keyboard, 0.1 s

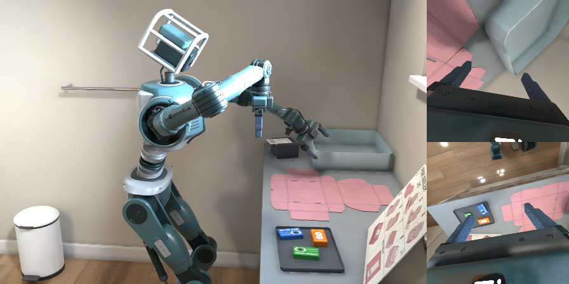R 156 458 1568, 0 100 0, 11 0 99, 110. L 474 661 1991, 68 69 25, 50 -69 52, 110. Base. Camera 1599, 0 31 95, 100 0 0

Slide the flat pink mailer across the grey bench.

L> a5 f4 w5 k3 q6 j4
